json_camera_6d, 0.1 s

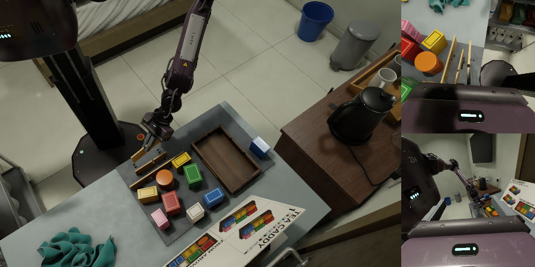R -520 -85 652, 92 -28 26, 36 86 -35, 110. L -197 50 1003, -48 77 42, -70 -62 34, 4. Base. Camera 1015, 2 -49 -87
{"right": {"position": [-0.520, -0.085, 0.652], "rotation": [0.128, -0.417, -0.900, 0.362, 0.864, -0.349], "gripper": 0.110}, "left": {"position": [-0.197, 0.050, 1.003], "rotation": [-0.526, 0.136, -0.839, -0.703, -0.625, 0.340], "gripper": 0.004}, "base": [0.000, 0.000, 0.000]}

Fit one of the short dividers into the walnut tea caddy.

{"right": {"position": [-0.520, -0.085, 0.652], "rotation": [0.129, -0.415, -0.901, 0.361, 0.865, -0.347], "gripper": 0.110}, "left": {"position": [-0.178, 0.045, 0.990], "rotation": [-0.418, 0.216, -0.882, -0.822, -0.503, 0.266], "gripper": 0.000}, "base": [0.000, 0.000, 0.000]}
